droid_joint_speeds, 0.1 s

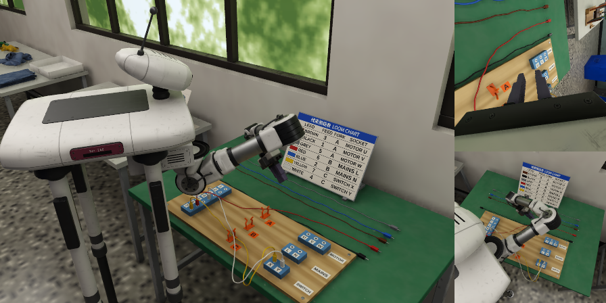R joints 19 118 -105 126 -89 105 77, 616 116 198, 35 -62 -71, 27 -66 70, 21. Torso joints 674. Base. Camera 116 -1170 1080, 18 86 -48, 97 -23 -5

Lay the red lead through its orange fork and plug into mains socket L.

[0.29, 0.00, -0.11, -0.17, -0.28, -0.17, 0.34, 0.81, 0.000, 0.000, 0.000, 0.00]
